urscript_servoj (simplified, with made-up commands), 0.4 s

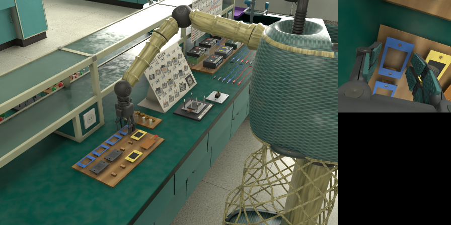R joints 101 18 48 86 105 53 -11, 802 -45 865, 0 0 -100, -94 34 0, 60. Torso joints 759. Base. Camera 233 1411 1934, 19 -82 -53, -97 -22 0
servoj([1.7557, 0.3211, 0.8434, 1.5033, 1.8362, 0.9320, -0.1995])
rq_move(117)
set_torso([0.759])
set_base([0.000, 0.000, 0.0000])

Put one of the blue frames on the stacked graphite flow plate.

servoj([1.7572, 0.3222, 0.8432, 1.5065, 1.8359, 0.9318, -0.1980])
rq_move(156)
set_base([0.000, 0.000, 0.0001])
